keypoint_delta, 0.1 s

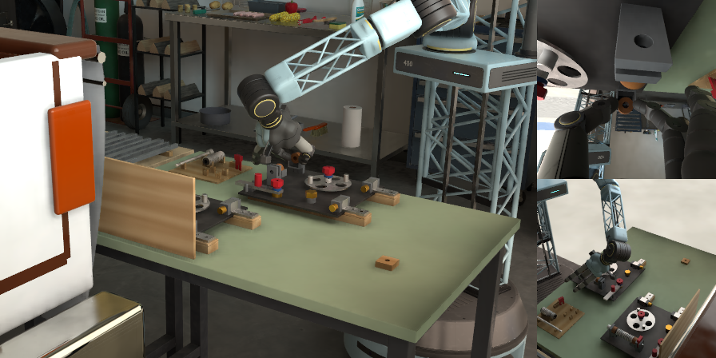R 81 598 1987, 34 71 61, -87 0 49, 23, tips 0 -26 175, 30 102 173, 0 21 178, -30 102 173. Base. Camera 674, 1 32 95, 100 -2 0

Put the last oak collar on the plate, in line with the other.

R502502502487500507513500492t500504499i500499500m500492498r500499500 B500500500
